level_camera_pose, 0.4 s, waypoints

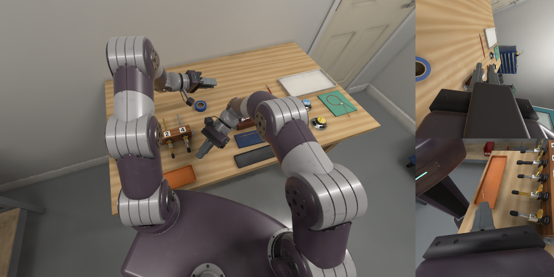R -29 623 311, -61 58 -55, -67 0 74, 0. L 20 534 608, 85 37 38, 49 -82 -29, 15. Camera 1561, 0 85 53, 100 0 0
R493656328439558445433500574000 L505633402585537538549418471015

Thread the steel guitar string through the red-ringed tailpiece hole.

R501650332427559465457500590000
